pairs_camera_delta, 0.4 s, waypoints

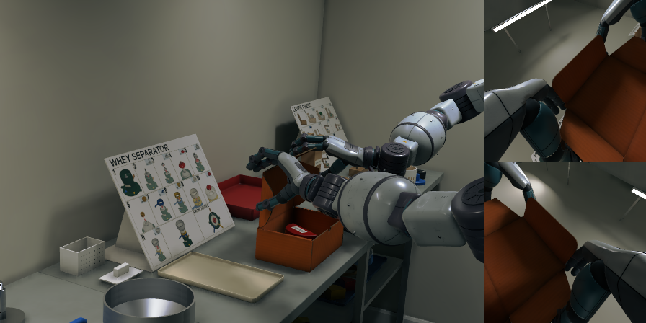R 181 13 1881, -80 40 44, -57 -74 -37, 86, tips 18 4 153, 30 111 154, 6 111 155. L 44 61 1640, -74 37 57, 13 90 -42, 86, tips 20 -4 153, 30 -111 154, 6 -111 154. Base. Camera 645, 5 -97 -23

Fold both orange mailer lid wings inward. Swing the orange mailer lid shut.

R: position x=+0 y=+12 z=-28 rotation rx=-1.1 ry=+1.9 rz=-1.2 grip=-2 thumb thumb_x=+9 thumb_y=+2 thumb_z=+1 index index_x=+0 index_y=-1 index_z=+0 middle middle_x=+0 middle_y=+0 middle_z=+0 | L: position x=+25 y=+1 z=+21 rotation rx=-0.6 ry=-1.0 rz=-2.6 grip=-2 thumb thumb_x=+6 thumb_y=-2 thumb_z=+1 index index_x=+0 index_y=+0 index_z=+0 middle middle_x=+0 middle_y=+0 middle_z=+0 | base forward=+0 left=+1 turn_left=+0.0
